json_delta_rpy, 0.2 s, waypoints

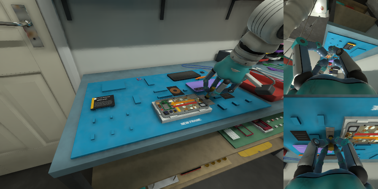R 326 -398 53, 30 -5 -95, 80 57 22, 7, tips 0 -10 122, 10 0 122, 0 11 122, -10 0 123. L 356 122 158, -7 -41 -91, 63 69 -36, 6, tips 0 0 123, 19 0 91, 0 -19 91, -19 0 91. Base. Head -27 35. Camera 155 -41 259, 73 -37 -57, -45 -89 0

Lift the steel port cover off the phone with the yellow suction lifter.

{"right": {"position": {"x": 0.2, "y": 22.4, "z": 30.0}, "rotation": {"roll": 0.5, "pitch": 4.3, "yaw": 0.0}, "grip": 0.00, "thumb": {"thumb_x": 0.0, "thumb_y": 22.9, "thumb_z": -16.2}, "index": {"index_x": -31.1, "index_y": 0.0, "index_z": -25.1}, "middle": {"middle_x": 0.0, "middle_y": -31.3, "middle_z": -25.0}, "ring": {"ring_x": 31.0, "ring_y": 0.0, "ring_z": -25.0}}, "left": {"position": {"x": -0.3, "y": 1.5, "z": 0.8}, "rotation": {"roll": -0.7, "pitch": 0.5, "yaw": 0.4}, "thumb": {"thumb_x": 0.0, "thumb_y": 0.2, "thumb_z": 0.5}, "index": {"index_x": 0.2, "index_y": 0.0, "index_z": 0.5}, "middle": {"middle_x": 0.0, "middle_y": -0.3, "middle_z": 0.5}, "ring": {"ring_x": -0.2, "ring_y": 0.0, "ring_z": 0.5}}, "head": {"pan": 0.0, "tilt": 0.1}}
